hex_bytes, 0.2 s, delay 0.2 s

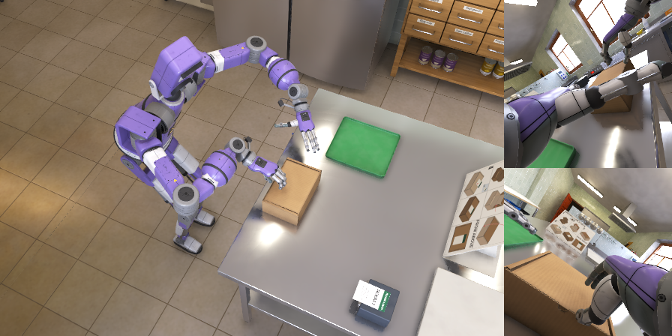R 50 1641 1060, 36 91 -21, 81 -41 -42, 48, tips 15 16 124, 21 78 125, 4 80 126, -12 78 122. L 177 1678 1279, 9 93 -36, -22 37 90, 96, tips 122 -2 32, 29 -147 92, 1 -148 107, -16 -141 102. Base. Camera 1753, -2 82 57, 100 3 0

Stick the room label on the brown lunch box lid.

5BC8407EF7C37778718797F675381880084280D80081A80A800800800800800800800800800000800800800800800800800800800800800800800800800
